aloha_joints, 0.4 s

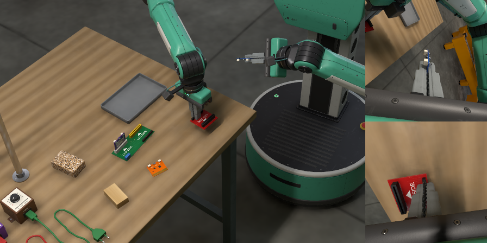R joints 96 34 -98 84 -82 85 -118, 667 -179 50, -2 4 -100, -23 -97 -3, 4. L joints 74 30 -59 105 -71 57 -155, 538 -57 229, -8 -90 -44, -63 -29 72, 1. Torso joints 494. Camera 1812 534 1427, -58 -39 -72, -50 86 -6
[1.292, 0.527, -1.028, 1.837, -1.231, 0.993, -2.712, 0.01, 1.677, 0.587, -1.718, 1.463, -1.436, 1.477, -2.052, 0.04, 0.494]

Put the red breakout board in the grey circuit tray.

[1.296, 0.527, -1.031, 1.839, -1.239, 0.992, -2.713, 0.00, 1.710, 0.634, -1.670, 1.474, -1.280, 1.505, -1.837, 0.00, 0.494]
